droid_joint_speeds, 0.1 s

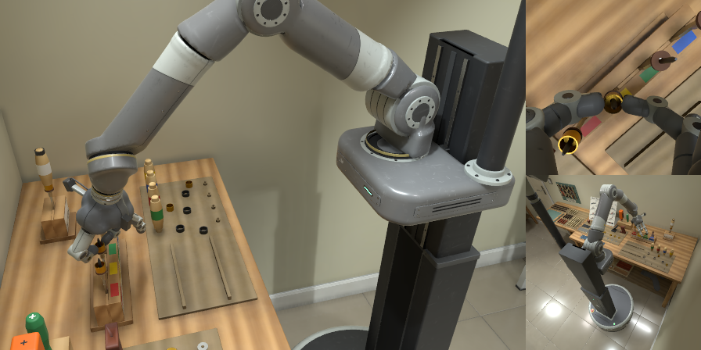R joints -5 48 -9 93 -27 32 144, 711 -92 994, 22 -26 -94, -73 -69 2, 18, tips 0 -22 158, 30 106 170, 0 19 160, -30 105 171. Torso joints 916. Base. Camera 630 819 1721, -26 -80 -54, -95 30 1

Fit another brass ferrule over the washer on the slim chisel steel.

[0.00, 0.00, 0.00, 0.00, 0.00, 0.00, 0.00, 0.89, 0.000, -0.020, 0.000, 0.000, 0.000, 0.000, 0.000, 0.010, 0.000, 0.000, 0.000, 0.000, 0.000, 0.000, 0.000, 0.00]
